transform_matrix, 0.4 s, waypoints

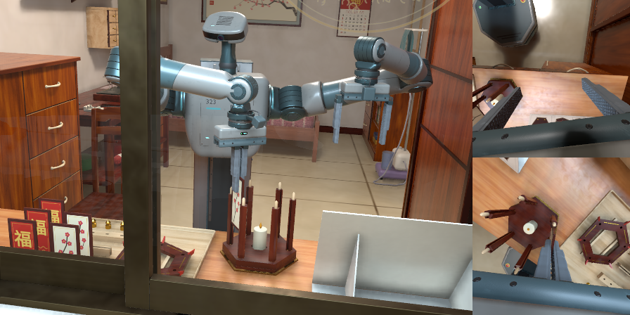R 611 18 219, 0 0 -100, 32 -95 0, 3. L 463 379 322, 0 0 -100, 0 100 0, 128. Base. Camera 1818 -69 655, -96 6 -28, 5 100 4
right matrix: 0.946 0.324 -0.001 0.611 0.324 -0.946 0.004 0.018 0.001 -0.004 -1.000 0.219; gripper: 0.003
left matrix: -1.000 0.000 -0.003 0.463 0.000 1.000 0.000 0.379 0.003 0.000 -1.000 0.322; gripper: 0.128
base: 0.000 0.000 0.000

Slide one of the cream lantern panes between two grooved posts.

right matrix: 0.946 0.324 0.002 0.611 0.324 -0.946 0.006 0.018 0.004 -0.006 -1.000 0.155; gripper: 0.000
